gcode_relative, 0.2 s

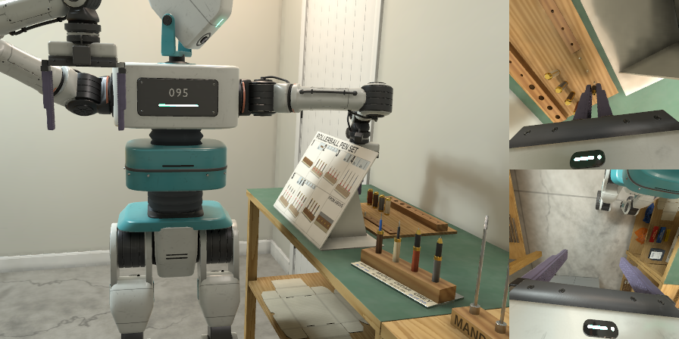R 350 -200 351, 0 0 -100, 0 100 0, 128. L -102 609 76, 0 1 -100, -29 -96 -1, 11. Base. Camera 1437 -66 486, -96 20 -21, 20 98 3

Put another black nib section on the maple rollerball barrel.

T2 G91 G1 X6.9 Y-0.9 Z47.5 A-0.1 B-0.2 C6.2 S0.3
